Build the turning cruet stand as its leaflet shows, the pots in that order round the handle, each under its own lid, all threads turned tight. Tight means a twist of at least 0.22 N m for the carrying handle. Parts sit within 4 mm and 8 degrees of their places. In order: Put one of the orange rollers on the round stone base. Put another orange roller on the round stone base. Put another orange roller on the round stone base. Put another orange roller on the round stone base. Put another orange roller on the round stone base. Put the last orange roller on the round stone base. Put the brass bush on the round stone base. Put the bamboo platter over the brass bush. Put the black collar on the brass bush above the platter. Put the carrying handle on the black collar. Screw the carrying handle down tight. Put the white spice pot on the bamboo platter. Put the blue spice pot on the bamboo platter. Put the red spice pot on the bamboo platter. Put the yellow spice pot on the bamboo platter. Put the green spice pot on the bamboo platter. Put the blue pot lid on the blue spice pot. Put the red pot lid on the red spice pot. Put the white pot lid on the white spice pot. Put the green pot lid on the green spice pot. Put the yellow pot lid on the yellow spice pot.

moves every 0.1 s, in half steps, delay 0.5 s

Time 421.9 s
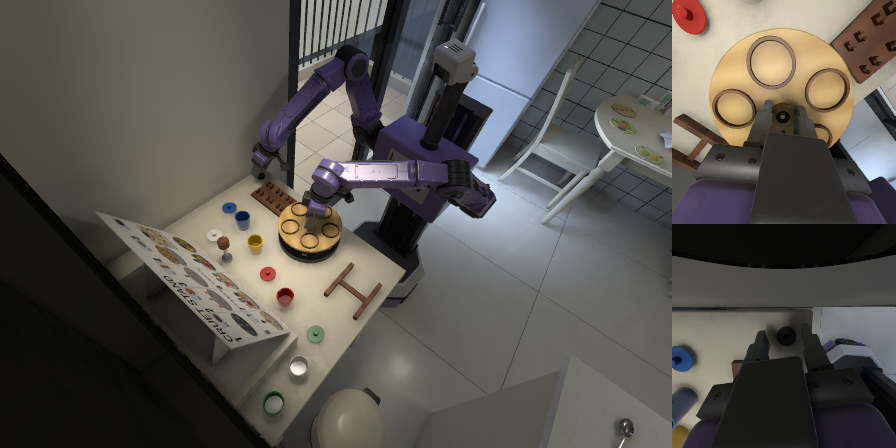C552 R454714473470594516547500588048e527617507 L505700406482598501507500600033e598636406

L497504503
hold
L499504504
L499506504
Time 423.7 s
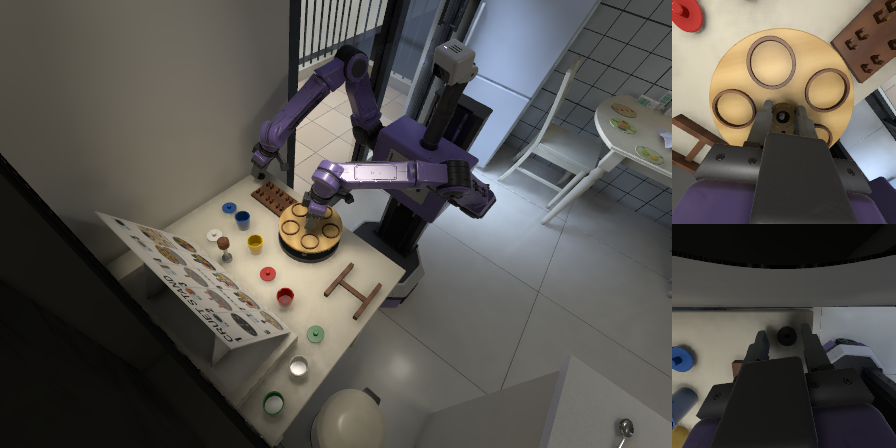C552 R453714473470594516547500588048e527617507 L505701407483598501507500600033e598636406

L499508502
L499510502
L497510500
L497510500
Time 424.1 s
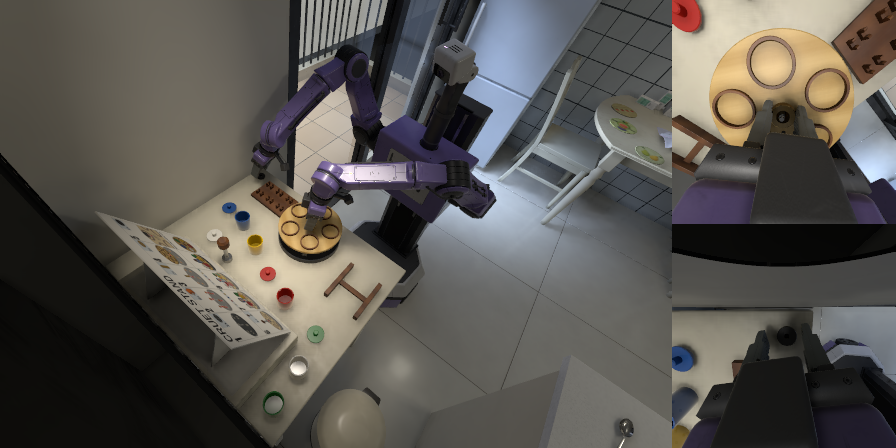C552 R453714473470594516547500588048e527617507 L505703407483598501507501600033e598637406

L497510500
L497510500500500500500
L498508499498500499500
L498506499
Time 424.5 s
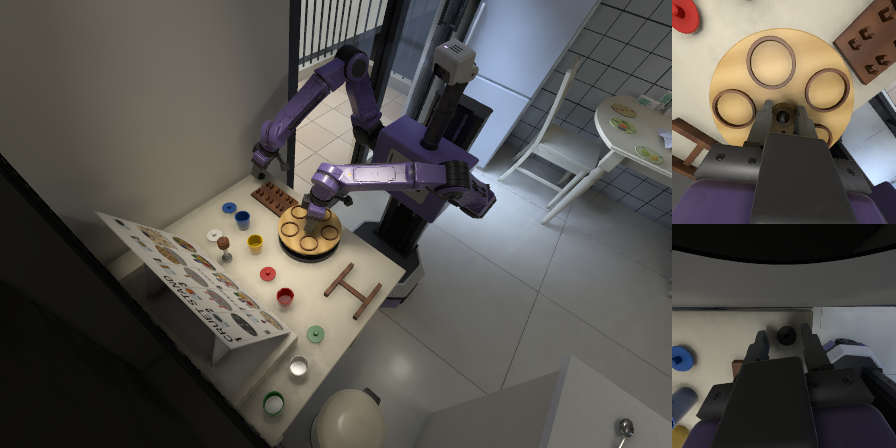C552 R454713473470594516547500588048e527617507 L505704407482598500507501600033e597637406

hold
L498508499
hold
L497510500501500498500
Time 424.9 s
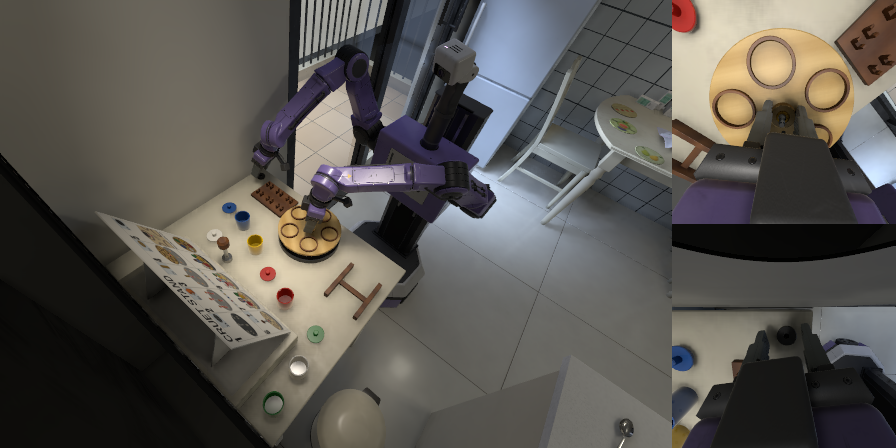C552 R454713473470594516547500588048e527617507 L505705407482598500507501600033e597637406

L499510502
L499510502503500500500
hold
L498500499500500500500
hold
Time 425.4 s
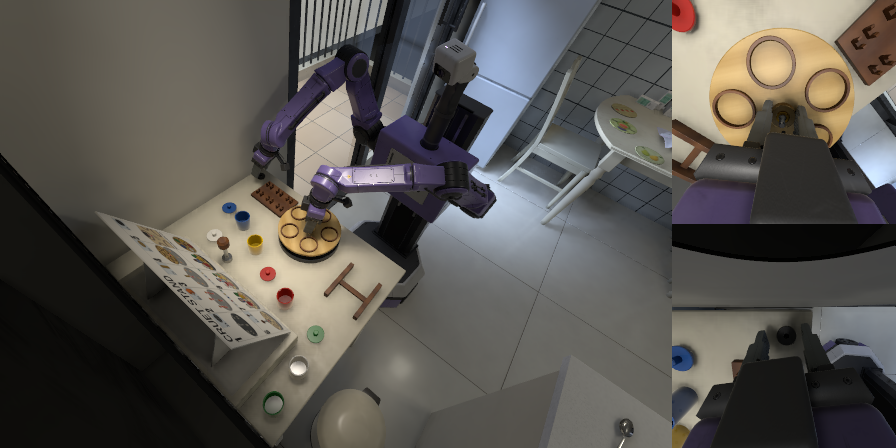C552 R454713473470594516547500588048e527617507 L505706406483598501507501600033e597638406

hold
hold
hold
R499512502
R499522502
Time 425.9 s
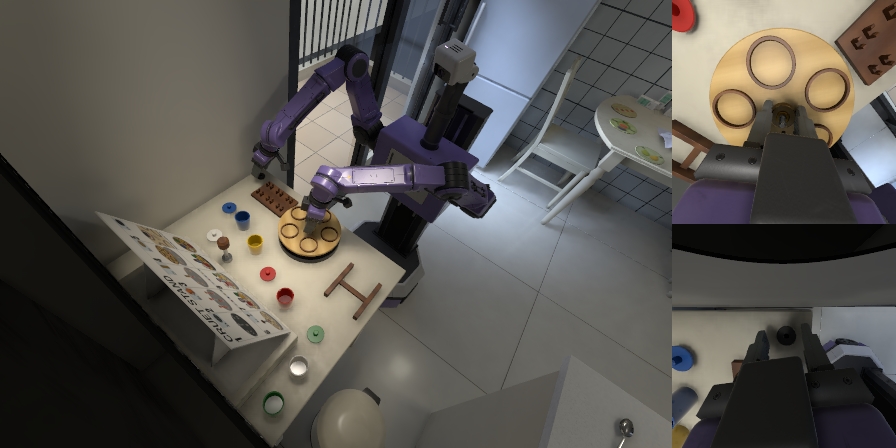C552 R454714473470594516547500588048e527617507 L505706406483598501507501600033e597638406

R499530502 L498500499500504500500
R500528500 L498500499500506500500
R500522500
R500516500
hold
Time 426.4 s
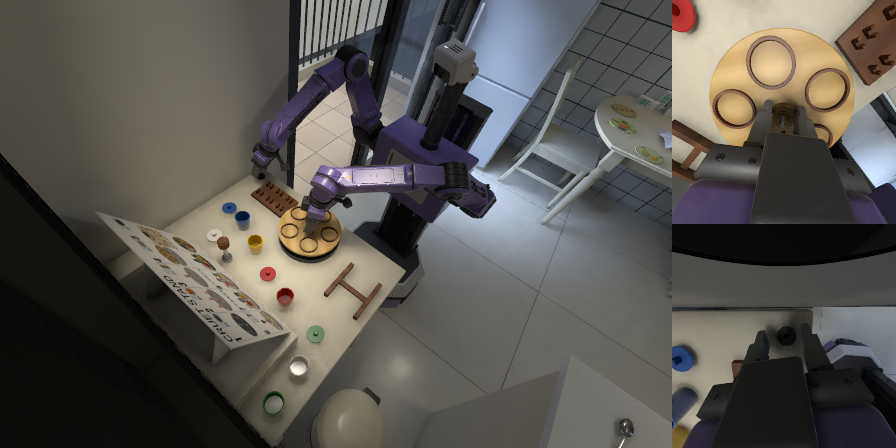C552 R453715473470594516547500588048e526617506 L504706406483598501507501600033e597638406

R500506500500500500460 L499502502500500500513
R500504500500500500460
R498502499500500500469 L500502500
hold
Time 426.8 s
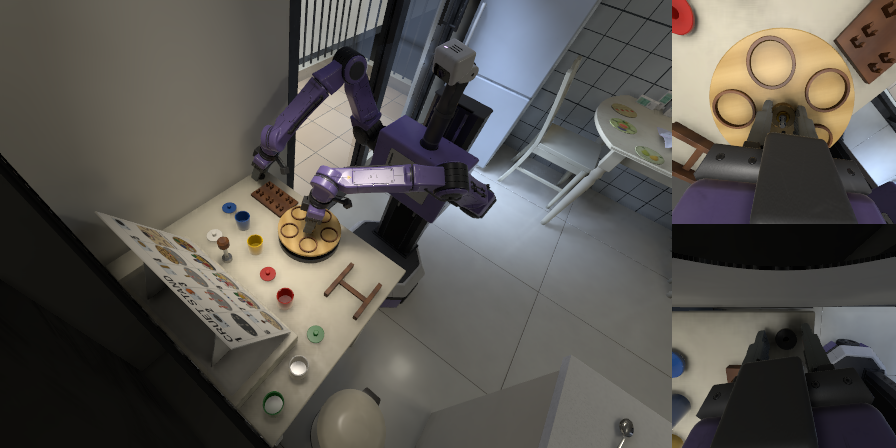C552 R453718473470594516547500588048e525618505 L504706406483598501510500600033e597638406

R498500499 L501498498
R500488494 L500484500
R499472483500498500500 L503468497
R503450450500492500500 L516448482
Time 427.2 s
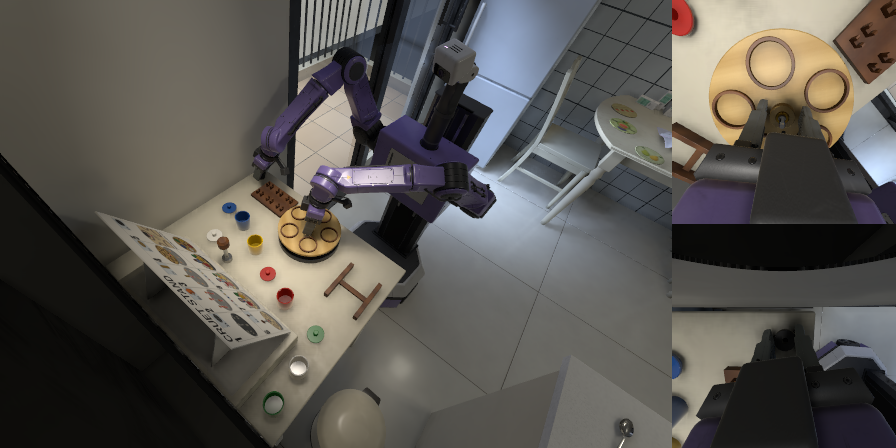C552 R454719473470594516547500588031e525618504 L504706407483598501510500600046e597638406

R511436417500486500500e512496489 L534434461
R524430386500480500500e514498478 L557426433
R537430371500476500500e516498472 L574426414
R554434367500474500500e523498467 L585428402
R571438369500472500500e532496466 L590434395
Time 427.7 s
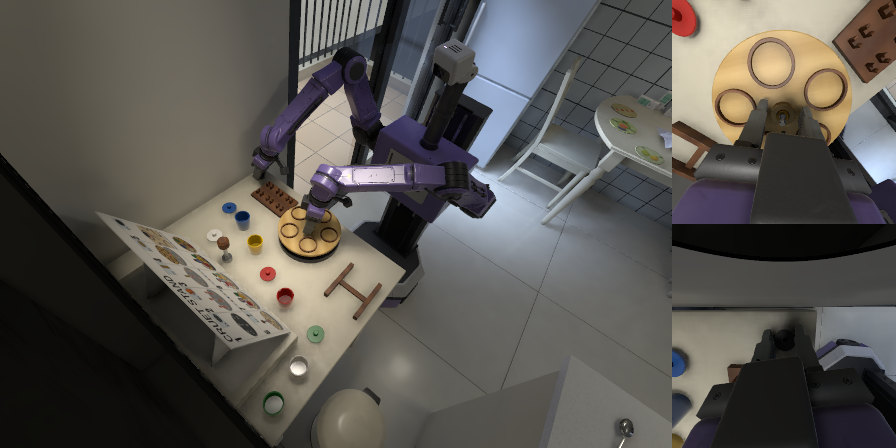C552 R453716471470594515546500589031e526617504 L505702406483598501510500600046e598637406

R587444374500472500500e537494469 L594440391
R597448381498472499500 L597446391
R606452386498472499500 L597454391
R612458391498472499500 L592466397
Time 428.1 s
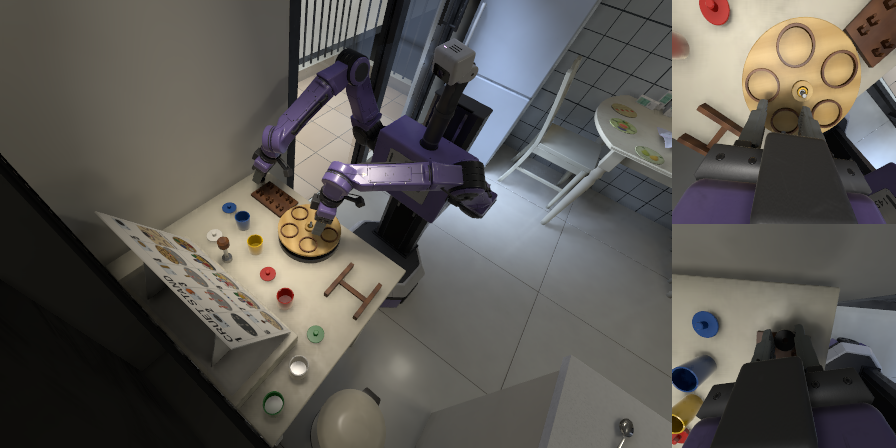C552 R458705453468594512536500593031e529617500 L515691395482598501510501600046e608631400

R615462391500472500500e543498468 L572488417
R615468391500472500500e538502465 L550506442
R611478390500472500500e531508458 L527512468
R601490395498472499500 L512510486
